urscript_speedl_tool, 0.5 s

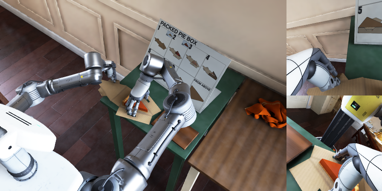R -1 1046 730, -1 100 0, -62 -1 -79, 104, tips 9 -8 133, 25 112 135, 7 114 135, -11 113 131. L -142 1040 899, 24 96 -15, -8 -14 -99, 0, tips 17 -39 134, 17 -63 136, 7 -47 79, -11 -44 71. Camera 1060, 1 80 60, 100 -1 0

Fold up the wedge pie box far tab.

speedl(in_tool([0.000, 0.000, 0.000, 0.00, 0.00, 0.00]), a=5) # right
rq_move(7) # right
set_thumb([0.000, 0.000, 0.000]) # right
set_index([0.000, 0.000, 0.000]) # right
set_middle([0.000, -0.002, 0.001]) # right
set_ring([0.000, 0.000, 0.000]) # right
speedl(in_tool([-0.006, 0.006, 0.014, 0.00, 0.00, 0.00]), a=5) # left
rq_move(255) # left
set_thumb([0.000, 0.000, 0.000]) # left
set_index([0.001, 0.002, -0.001]) # left
set_middle([0.000, 0.000, 0.000]) # left
set_ring([0.000, 0.000, 0.000]) # left
